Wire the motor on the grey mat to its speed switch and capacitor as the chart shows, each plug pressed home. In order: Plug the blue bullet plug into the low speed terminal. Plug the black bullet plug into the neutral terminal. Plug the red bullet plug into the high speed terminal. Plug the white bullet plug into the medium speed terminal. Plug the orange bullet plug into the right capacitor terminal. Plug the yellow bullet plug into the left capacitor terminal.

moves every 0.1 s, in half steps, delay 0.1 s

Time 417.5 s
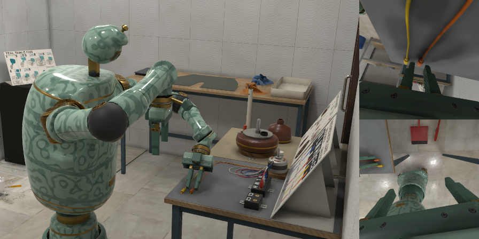C516 R487611552500600500483500401110e460570488 L513667599478567429596500471021e500614705

L500508500
hold
hold
L498498500500500500479
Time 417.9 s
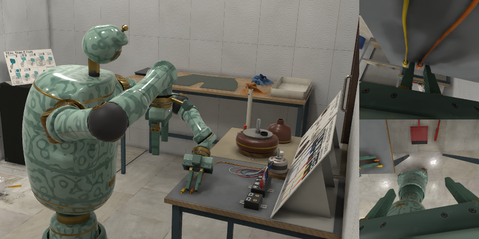C516 R487611552500600500483500401110e460570488 L514668599478567429596500471021e500615704

hold
hold
hold
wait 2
L508472498509512485500
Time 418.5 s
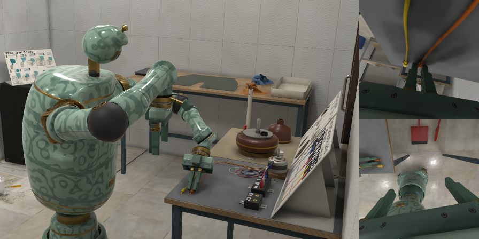C516 R487611552500600500483500401110e460570488 L513668599478567429596500471010e500615704

L518446493516526469500
L529442486522536459500
L539450480523540452500
L551456475525540450500e536436434
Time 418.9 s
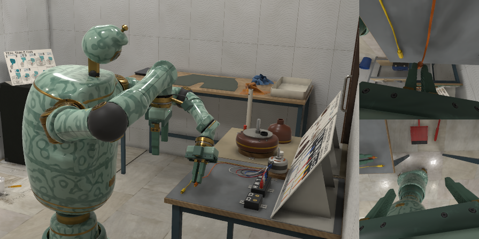C516 R487611552500600500483500401110e460570488 L518658597483579442585483451010e505606699

L558462472525540448500e530440428
L566470470525542448500
L570474468525542450500
L574482467525540448500
